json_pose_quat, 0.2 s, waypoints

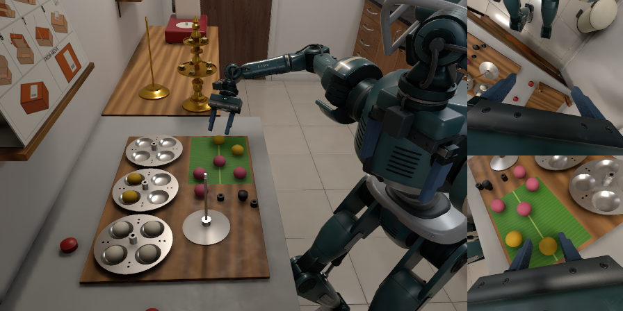R 294 -536 67, 48 47 -74, 70 -71 0, 52. L 309 170 391, 0 0 -100, 0 100 0, 110. Base. Camera 740 453 729, -37 -72 -58, -90 44 3
{"right": {"position": [0.294, -0.536, 0.067], "rotation": [0.137, -0.862, -0.355, -0.334], "gripper": 0.052}, "left": {"position": [0.309, 0.170, 0.391], "rotation": [0.000, 0.000, -1.000, 0.000], "gripper": 0.110}, "base": [0.000, 0.000, 0.000]}

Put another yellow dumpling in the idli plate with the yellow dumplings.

{"right": {"position": [0.294, -0.536, 0.056]}}
